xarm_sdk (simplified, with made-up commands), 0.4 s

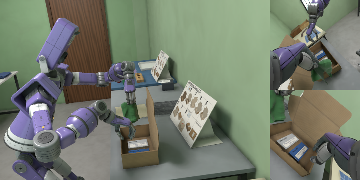R 448 -217 163, 9 2 -100, 98 19 9, 24, tips 15 27 124, 21 67 126, 4 66 125, -12 67 122. L 490 42 242, 0 -1 -100, 2 100 -1, 0, tips 14 -40 124, 22 -50 126, 4 -51 125, -13 -47 122. Base. Camera 458 -1301 779, 5 94 -33, 99 -9 -9
right.set_servo_cartesian([448.2, -216.9, 163.4, 174.9, -0.3, 101.0])
right.set_gripper_position(214)
right.move_thumb(15.2, 27.3, 124.3)
right.move_index(20.7, 66.5, 125.8)
right.move_middle(4.1, 66.4, 125.3)
right.move_ring(-12.4, 67.0, 121.9)
left.set_servo_cartesian([490.4, 42.3, 242.3, -179.3, -0.1, 179.0])
left.set_gripper_position(0)
left.move_thumb(14.1, -40.0, 123.9)
left.move_index(22.0, -50.4, 125.7)
left.move_middle(4.2, -50.8, 125.4)
left.move_ring(-12.6, -47.2, 121.8)
base.move(0.0, 0.0, 0.0)

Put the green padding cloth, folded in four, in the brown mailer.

right.set_servo_cartesian([448.7, -216.8, 163.2, 174.9, -0.3, 101.0])
right.move_thumb(15.1, 26.9, 124.2)
right.move_index(21.1, 66.1, 125.9)
right.move_middle(4.1, 66.8, 125.1)
right.move_ring(-12.4, 66.7, 122.1)
left.set_servo_cartesian([491.0, 42.4, 242.1, -179.2, -0.2, 179.0])
left.set_gripper_position(2)
left.move_thumb(18.5, -70.3, 108.8)
left.move_index(18.7, -31.1, 116.6)
left.move_middle(4.7, -42.3, 120.7)
left.move_ring(-12.6, -47.1, 121.8)
base.move(2.1, -35.1, 0.0)
